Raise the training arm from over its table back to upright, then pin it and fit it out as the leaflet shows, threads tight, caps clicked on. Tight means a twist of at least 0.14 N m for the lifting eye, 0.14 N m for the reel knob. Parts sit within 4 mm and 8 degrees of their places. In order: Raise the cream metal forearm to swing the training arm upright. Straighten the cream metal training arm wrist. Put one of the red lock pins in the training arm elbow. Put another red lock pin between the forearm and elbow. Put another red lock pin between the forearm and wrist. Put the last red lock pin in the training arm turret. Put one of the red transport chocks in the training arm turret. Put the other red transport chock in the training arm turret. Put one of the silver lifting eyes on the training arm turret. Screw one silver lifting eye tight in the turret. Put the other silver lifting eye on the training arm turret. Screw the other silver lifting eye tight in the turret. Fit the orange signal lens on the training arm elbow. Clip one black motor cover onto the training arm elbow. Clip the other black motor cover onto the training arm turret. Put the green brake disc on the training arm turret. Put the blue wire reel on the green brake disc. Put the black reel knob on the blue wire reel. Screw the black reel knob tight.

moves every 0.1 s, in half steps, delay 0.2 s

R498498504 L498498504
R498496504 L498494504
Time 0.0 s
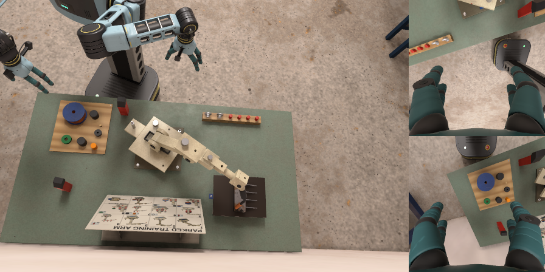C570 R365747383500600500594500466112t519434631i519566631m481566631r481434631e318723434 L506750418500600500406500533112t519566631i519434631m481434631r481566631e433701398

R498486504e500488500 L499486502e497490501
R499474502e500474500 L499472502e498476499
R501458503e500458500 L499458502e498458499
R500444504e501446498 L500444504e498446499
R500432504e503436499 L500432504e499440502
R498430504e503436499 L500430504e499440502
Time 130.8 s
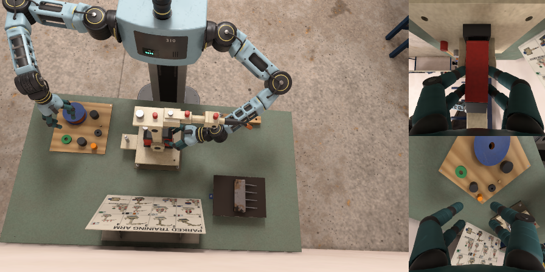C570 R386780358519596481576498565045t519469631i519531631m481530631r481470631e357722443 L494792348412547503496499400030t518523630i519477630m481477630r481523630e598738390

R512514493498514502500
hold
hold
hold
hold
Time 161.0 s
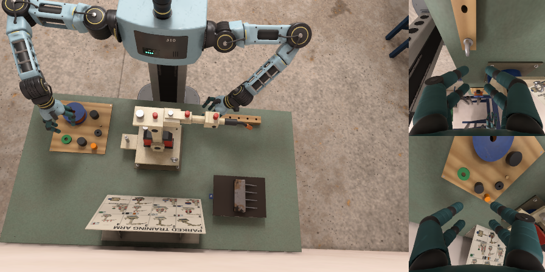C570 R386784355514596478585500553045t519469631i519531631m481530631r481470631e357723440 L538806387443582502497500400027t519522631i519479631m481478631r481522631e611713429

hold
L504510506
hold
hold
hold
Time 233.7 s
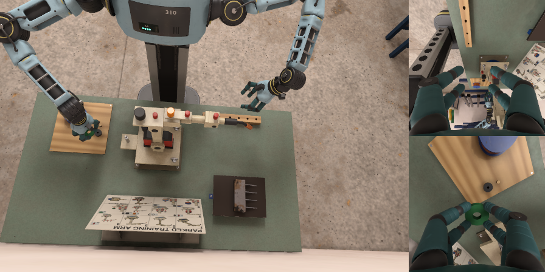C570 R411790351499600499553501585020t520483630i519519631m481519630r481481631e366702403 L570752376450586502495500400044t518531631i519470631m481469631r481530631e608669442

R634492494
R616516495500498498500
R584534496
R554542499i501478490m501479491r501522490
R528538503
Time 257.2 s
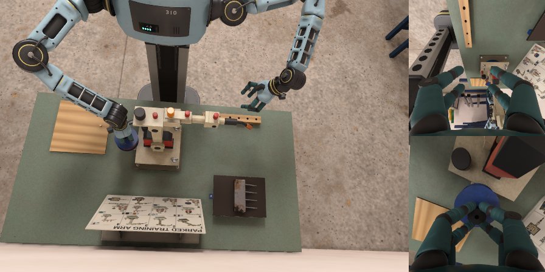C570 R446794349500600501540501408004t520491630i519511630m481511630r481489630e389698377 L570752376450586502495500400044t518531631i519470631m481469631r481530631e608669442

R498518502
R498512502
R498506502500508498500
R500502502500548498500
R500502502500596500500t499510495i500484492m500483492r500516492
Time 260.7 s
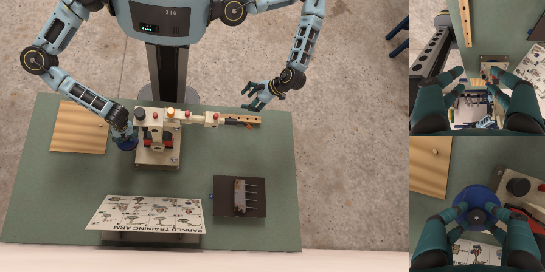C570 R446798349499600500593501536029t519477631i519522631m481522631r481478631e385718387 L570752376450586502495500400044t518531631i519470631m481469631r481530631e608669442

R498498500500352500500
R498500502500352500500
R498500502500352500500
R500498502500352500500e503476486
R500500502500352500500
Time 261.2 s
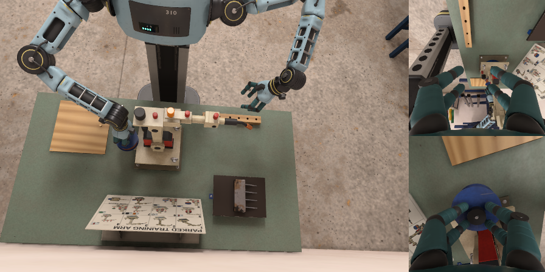C570 R446798349499600499518501598027t518478631i519522631m481522631r481478631e385713384 L570752376450586502495500400044t518531631i519470631m481469631r481530631e608669442

R498498500500352500500
R498498502500352500500
R498498502500352500500
R498500502500352500500e507478488
R498500502500352500500
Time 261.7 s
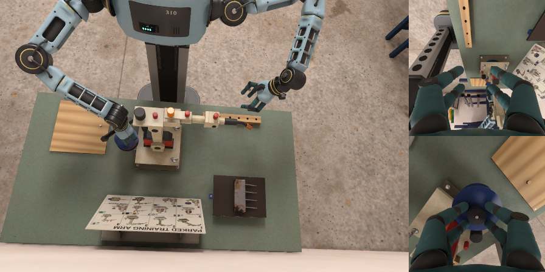C570 R446797349500600499425501566027t518478631i519522631m481522631r481478631e385709382 L570752376450586502495500400044t518531631i519470631m481469631r481530631e608669442

R498498500500352498500
R498498502500352498500
R498500502500352500500
R500500502500352500500
R498500502500352500500e513480485
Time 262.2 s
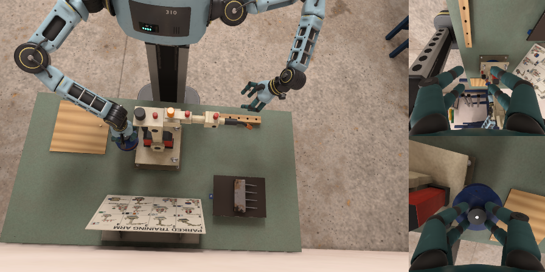C570 R446797349501600500408501460027t518478631i519522631m481522631r481478631e386705380 L570752376450586502495500400044t518531631i519470631m481469631r481530631e608669442

R498498502500352500500t500505500i500495500m500495500r500505500
R498498502500352500500
R498498502500360500500t500505500i500495500m500495500r500505500
R498500502500398500500t500505500i500495500m500495500r500505500
R498502502500442500500t500505500i500495500m500495500r500505500
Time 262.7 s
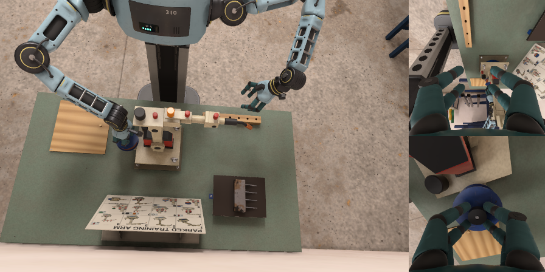C570 R446797349500600500476500403019t518482631i519518631m481518631r481482631e388701378 L570752376450586502495500400044t518531631i519470631m481469631r481530631e608669442

Rt500505500i500495500m500501500r500505500
Rt500501500i500499500m500499500r500501500
Rt500505498i500491497m500491497r500509497
Rt500510495i500483492m500481492r500517492
Rt500514493i500477488m500476488r500522488
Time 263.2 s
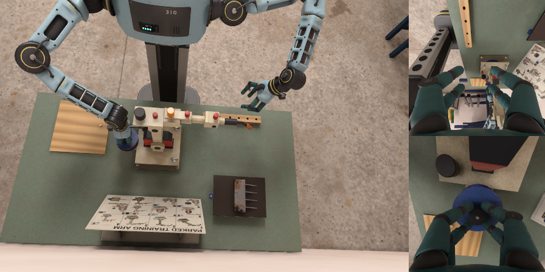C570 R446798349500600501511501401012t518487631i519515632m481516631r481486631e389700377 L570752376450586502495500400044t518531631i519470631m481469631r481530631e608669442

Ri500479489m500478489r500521489
Rm500479490
R498498502
R498498502500524498500
R498498502500568498500
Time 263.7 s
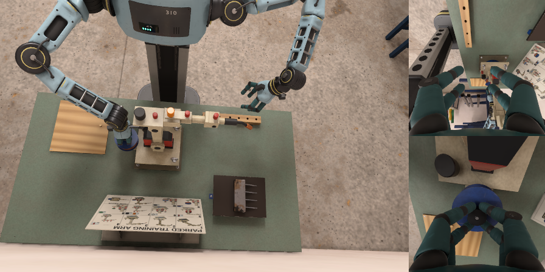C570 R446798349500600501511501401004t519491629i519511630m481513630r481488630e389700377 L570752376450586502495500400044t518531631i519470631m481469631r481530631e608669442

R498498502500608500500
R498498502500634500500
R498498502500644500500e492514508
R498498502500648500500
R498498502500648500500
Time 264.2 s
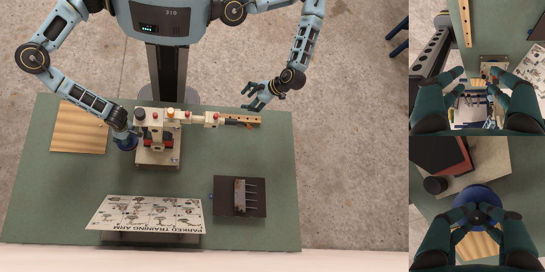C570 R446798349500600501455501411003t519491629i519511630m481513630r481488630e388702378 L570752376450586502495500400044t518531631i519470631m481469631r481530631e608669442

R498498502498648500500
R498498504498648500500
R498498504498648500500e494514508
R500498502498648500500
R500498502500648500500
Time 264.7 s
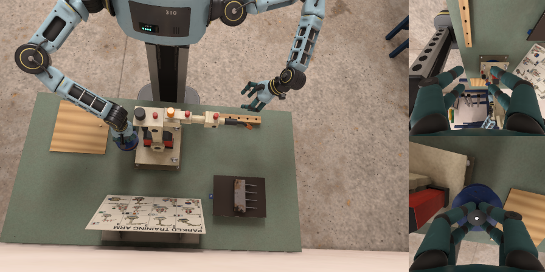C570 R446798349501600500400501492003t519491629i519511630m481513630r481488630e386706380 L570752376450586502495500400044t518531631i519470631m481469631r481530631e608669442

R500498502500648500500
R500498502498648500500
R500498502498650500500
R500498502498650500500e498520510
R500498502500648500500
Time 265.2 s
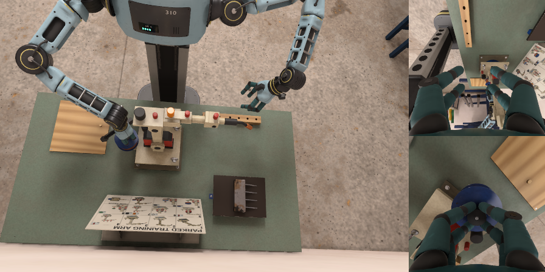C570 R446798349500600499450501587003t519491629i519511630m481513630r481488630e385710383 L570752376450586502495500400044t518531631i519470631m481469631r481530631e608669442

R500498502500648500500
R500498502500648500500
R500498502500648500500e500518508
R500498502500648500500
R500498502500648500500
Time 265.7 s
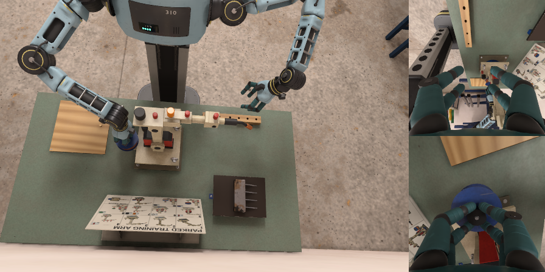C570 R446798349499600499540501592003t519491629i519511630m481513630r481488630e385714385 L570752376450586502495500400044t518531631i519470631m481469631r481530631e608669442

R500498502500650500500
R500498502500650500500
R498498502500624500500t499508496i500484492m500482491r500517491
R498498502502580500500t499500499i500494497m500493496r500507496
R498496502502514500500t499491502i500506501m500505500r500495500e502496498
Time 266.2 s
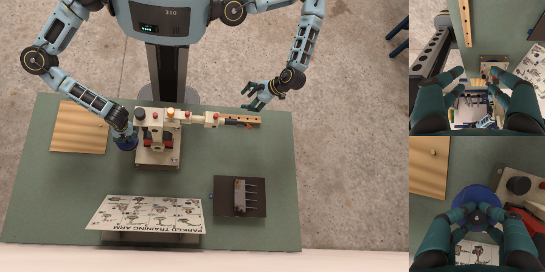C570 R446798349499600500600501505003t520491629i519511630m481512630r481488630e385719388 L570752376450586502495500400044t518531631i519470631m481469631r481530631e608669442

R498496502500446500500t499488502i500511501m500509501r500491501
R498496502500394500500t499488502i500512501m500509501r500490501
R498498502500366500500
R498500502500356500500t500498500i500503500m500502500r500497500
R498500502500354500500t500501500e501476484
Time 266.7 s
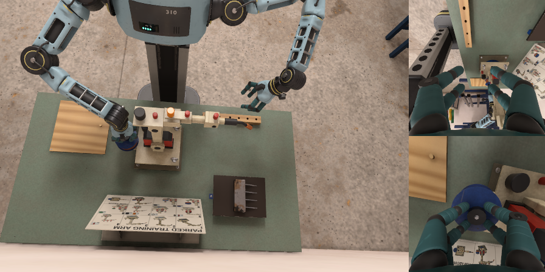C570 R446798349499600500597501526026t518478631i519521631m481521631r481479631e385718387 L570752376450586502495500400044t518531631i519470631m481469631r481530631e608669442

R498500502500352500500i500499500r500501500
R498498502500352500500
R498498502500352500500
R498498502500352500500
R498500502500352500500e503476488
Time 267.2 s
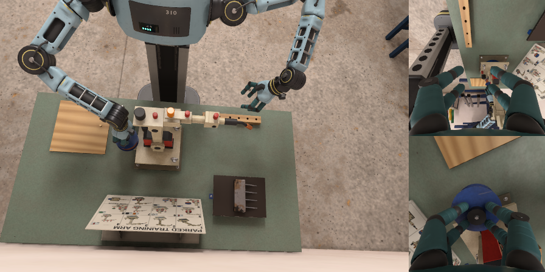C570 R446798349499600499518501598027t518478631i519522631m481522631r481478631e385713384 L570752376450586502495500400044t518531631i519470631m481469631r481530631e608669442

R500500500500352498500
R498500500500352500500
R498498502500352500500
R498498502500352500500
R498498502500352498500
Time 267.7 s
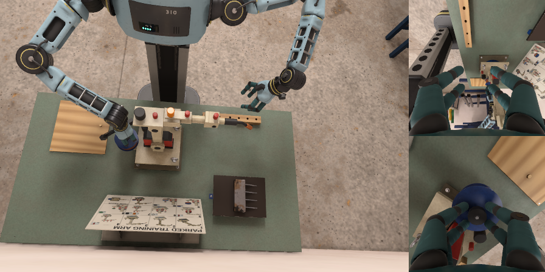C570 R446798349500600499433500574027t518479631i519522631m481522631r481478631e386710382 L570752376450586502495500400044t518531631i519470631m481469631r481530631e608669442

R498500502500352498500e505478488
R498498502500352498500
R500498502500352500500
R500498502500352500500
R498500502500352500500
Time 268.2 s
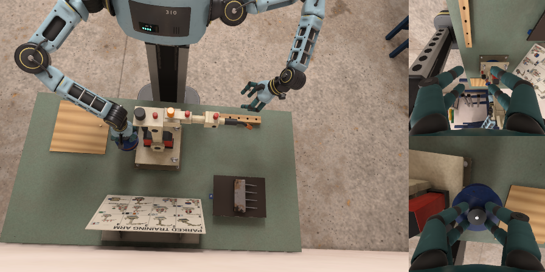C570 R446798349501600500402501480027t518479631i519522631m481522631r481478631e386706380 L570752376450586502495500400044t518531631i519470631m481469631r481530631e608669442

R498500502500352500500
R498500502500352498500t500505500i500495500m500496500r500505500e511480487
R498498502500350498500
R498500502500376500500t500505500m500496500r500505500
R498500502500420500500t500505500i500495500m500496500r500505500
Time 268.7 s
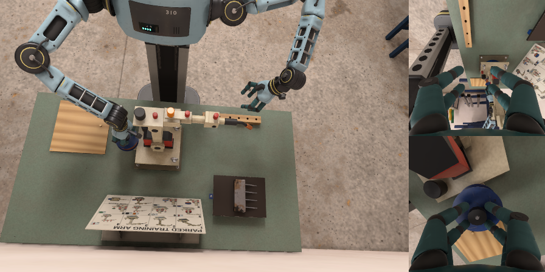C570 R446798349501600501466501406023t518481631i519520631m481520631r481480631e388702378 L570752376450586502495500400044t518531631i519470631m481469631r481530631e608669442

Rt500505500i500495500m500496500r500505500
R498500502t500505500m500496500r500505500
R498500502500520500500i500500501m500499500r500500499
R498500502500568500500t500505498i500492497m500493498r500509497
R498502502500610500500t500510495i500483492m500484493r500517492
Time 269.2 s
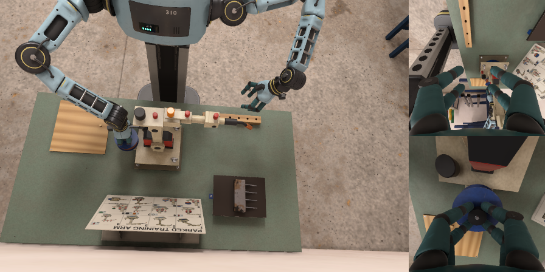C570 R446798349500600501511501401011t518487631i519515631m481516631r481485632e389700377 L570752376450586502495500400044t518531631i519470631m481469631r481530631e608669442

R498500500500634500500t500514492i500477488m500478489r500522489
R498500500500644500500t500513494i500479490
R498498502500646500500t500511495i500481491r500520490e492514508
R498498502498648500500m500481491
R498498504498648500500
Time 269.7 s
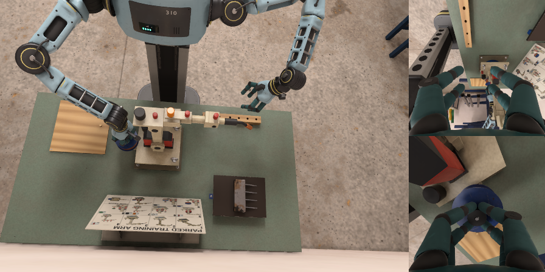C570 R446798349501600501438501421001t519493629i519510629m481513630r481488630e388703378 L570752376450586502495500400044t518531631i519470631m481469631r481530631e608669442

R498498504498648500500
R498498504500648500500
R498498504500648500500
R498498504500650500500e496514508
R498498504498650500500
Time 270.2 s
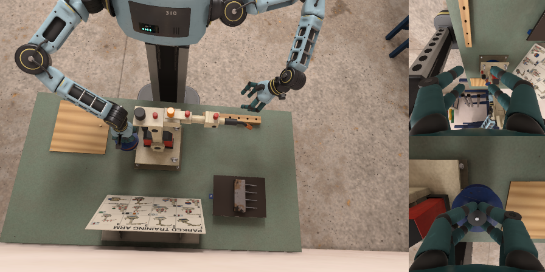C570 R446798349501600500401501512000t520494628i519510629m481513630r481488630e386706380 L570752376450586502495500400044t518531631i519470631m481469631r481530631e608669442

R500498504498648500500
R500498504500648500500
R500498504500648500500
R500498504500648500500
R500498504500648502500
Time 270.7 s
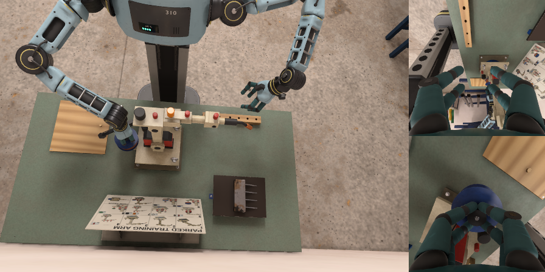C570 R446798349500600499459501591000t520494628i519510629m481513630r481487630e385710383 L570752376450586502495500400044t518531631i519470631m481469631r481530631e608669442

R500498502500648502500e502518508
R500498502500650500500
R500498502500650500500
R500498502500648500500
R500498502500648500500
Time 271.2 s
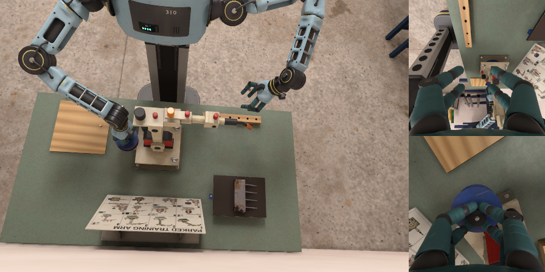C570 R446798349499600499558501582000t520494628i519509629m481513630r481487630e385715385 L570752376450586502495500400044t518531631i519470631m481469631r481530631e608669442

R500500502500648500500e502520510
R500498502500624500500
R500498500500580500500
hold
hold
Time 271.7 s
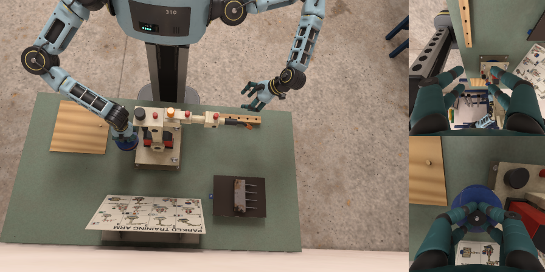C570 R446798349499600500600501499000t520494628i519509629m481513630r481487630e385719387 L570752376450586502495500400044t518531631i519470631m481469631r481530631e608669442

hold
hold
hold
R498496502500492500500t499502499i500490495m500487495r500514494
R498496502500454500500t499492501i500502499m500499499r500501498
R498496500500410500500t499486502i500511501m500507501r500493500
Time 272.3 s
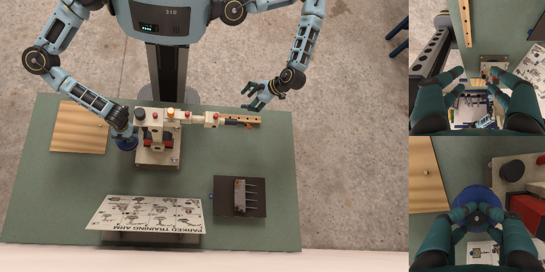C570 R446798349499600500599501488000t520494628i519509629m481513630r481487630e385720388 L570752376450586502495500400044t518531631i519470631m481469631r481530631e608669442

R498496500500374500500t499485502i500512501m500509501r500492500
R498498502502358500500t499488502i500511502m500509501r500492501
R498500502502354500500t499496501i500506501m500505501r500496501e501474484
R498500502500352500500i500501500m500501500
R498498502500352500500t500502500i500499500
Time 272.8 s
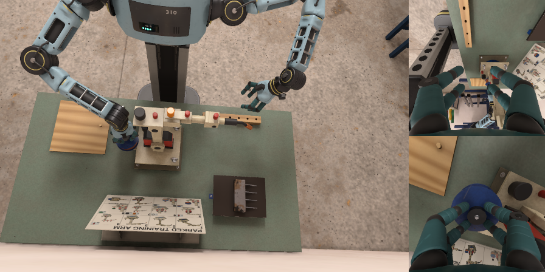C570 R446798349499600500589501545027t519478631i519521631m481521631r481479631e385717386 L570752376450586502495500400044t518531631i519470631m481469631r481530631e608669442

R498498502500350500500m500499500r500501500
R498498502500350500500
R498500502500350500500
R500500502500352500500e503476486
R498500502500352500500
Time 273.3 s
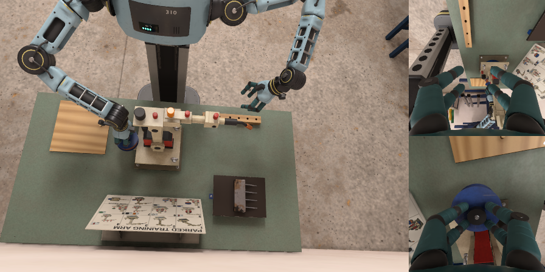C570 R446798349499600499497501600027t518478631i519522631m481522631r481478631e385712383 L570752376450586502495500400044t518531631i519470631m481469631r481530631e608669442

R498498500500352500500
R498498502500352500500
R498498500500352498500
R498500502500350500500
R498498502500350500500e507478488
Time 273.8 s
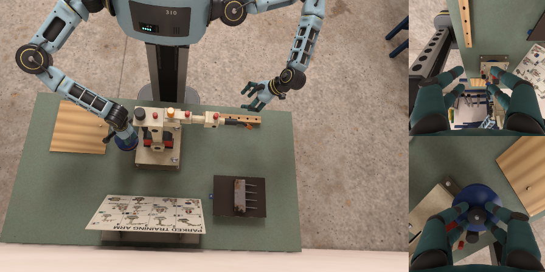C570 R446798349500600499418501557027t518479631i519522631m481522631r481478631e386708381 L570752376450586502495500400044t518531631i519470631m481469631r481530631e608669442

R500500502500350500500
R500498502500352500500
R498500502500352500500
R498498502500352500500
R498500502502352500500
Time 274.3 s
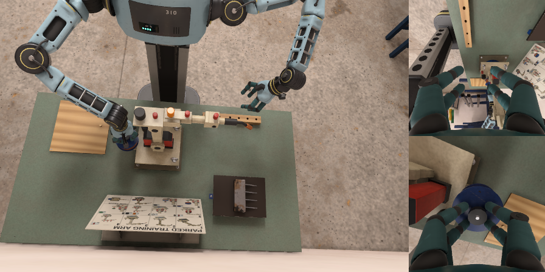C570 R446798349501600500409501459027t518479631i519522631m481521631r481478631e387705379 L570752376450586502495500400044t518531631i519470631m481469631r481530631e608669442

R498498502502350500500e511480487
R498500502500350500500t500505500i500495500m500495500r500505500
R498498502500350498500
R498500502500360498500t500505500i500495500m500495500r500505500
R498500502500398500500t500505500i500495500m500495500r500505500
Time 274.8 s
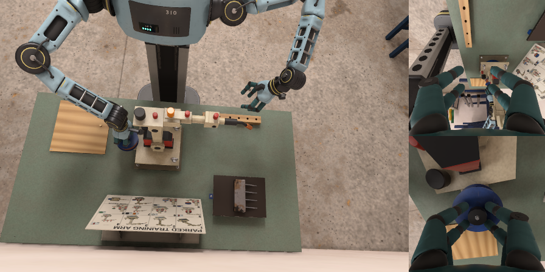C570 R446798349500600501489501401025t518480631i519521631m481521631r481479631e389701377 L570752376450586502495500400044t518531631i519470631m481469631r481530631e608669442

R498502502500442500500t500505500i500495500m500495500r500505500
Rt500505500i500495500m500499500r500505500
R500500502500500500500t500501499i500498499m500499499r500502499
R500500502500544500500t500506497i500490496m500490496r500510496
R500500502500590500500t500511495i500482492m500482492r500517492e498506502
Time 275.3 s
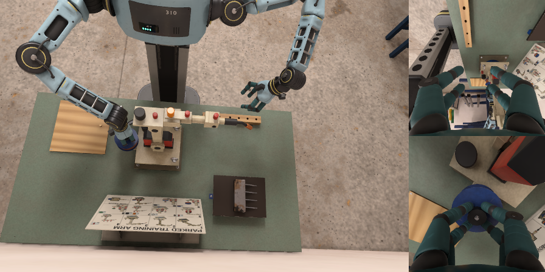C570 R446798349500600501552501414011t519487631i519515632m481515631r481486632e390700376 L570752376450586502495500400044t518531631i519470631m481469631r481530631e608669442

R500500502500624500500t500512495i500481491m500480491r500519491
R498498502500640500500t500513494i500481490m500479490r500520490
R498498502500646500500i500481490r500521489
R498498504500648500500
R498498504500648500500
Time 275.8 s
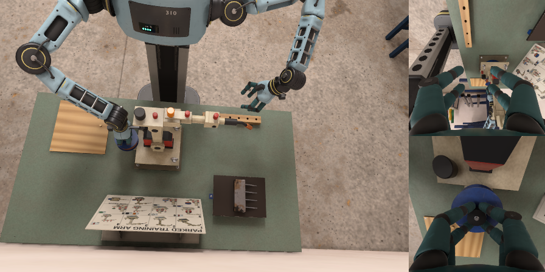C570 R446799349500600501497501400004t519490630i519511630m481513630r481488630e389701377 L570752376450586502495500400044t518531631i519470631m481469631r481530631e608669442

R500498504500648500500e490514510
R500498504500648500500
R500498502498648500500
R500498504498648500500
R500498502498650500500
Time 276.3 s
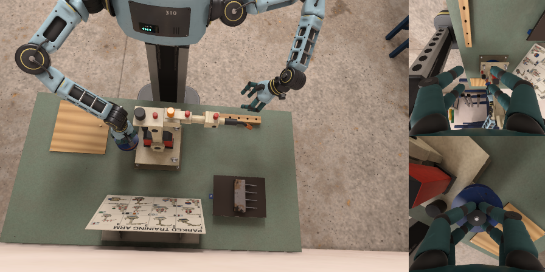C570 R446799349501600501413501450003t520491629i519511630m481512630r481488630e387705379 L570752376450586502495500400044t518531631i519470631m481469631r481530631e608669442

R500498502498650500500e494516510
R500498502500648500500
R500498502500648500500
R500498502500648500500
R500498502498648500500
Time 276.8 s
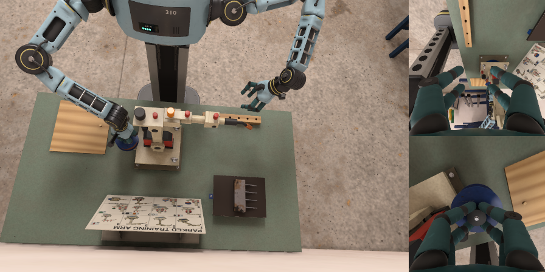C570 R446799349500600499413500549003t520491629i519510630m481512630r481488630e386708381 L570752376450586502495500400044t518531631i519470631m481469631r481530631e608669442

R500498502498648500500e498518508
R500498502498650500500
R500498502500650500500
R500498502500650502500
R500498502500648502500
